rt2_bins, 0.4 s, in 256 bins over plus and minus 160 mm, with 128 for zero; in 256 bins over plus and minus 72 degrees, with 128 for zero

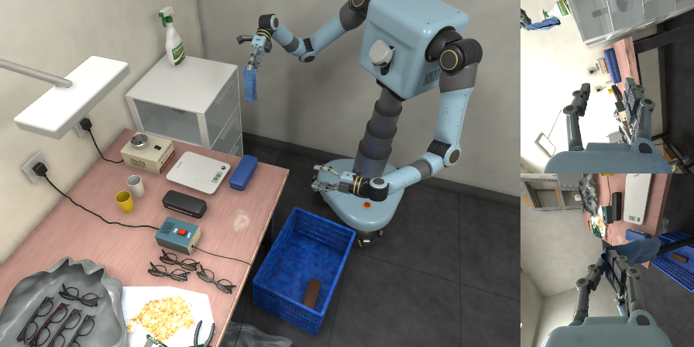R 588 -222 1059, 68 60 -42, -32 -26 -91, 3. L 527 198 824, 57 -80 -18, 15 32 -94, 57. Camera 1113 885 1840, -30 -59 -75, -89 46 -1

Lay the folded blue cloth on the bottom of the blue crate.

0 118 185 135 138 123 154 255 126 112 152 104 125 116 116
